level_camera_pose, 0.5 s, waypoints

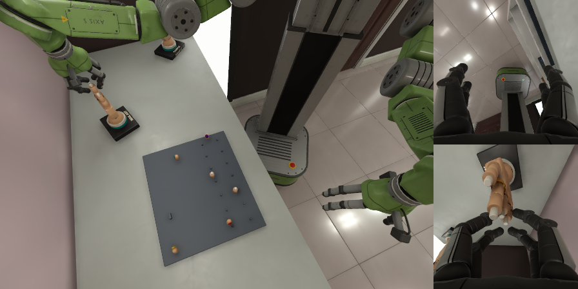R -410 459 483, -12 96 26, -90 1 -43, 21, tips 18 -18 146, 18 19 146, -18 11 145, -18 -12 144. L 360 537 107, 0 100 0, -97 0 24, 126, tips 18 74 147, 18 -74 147, -18 -74 147, -18 74 147. Base. Camera 638, -1 87 48, 100 1 0
R397615371488596526410501457021t500500500i500500500m500500500r500500500 L590634277500600500403500524126t500500500i500500500m500500500r500500500 B500500500

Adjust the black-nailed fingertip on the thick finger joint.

R396605372491598519415502448027t500497500i500502501m500510502r500491502
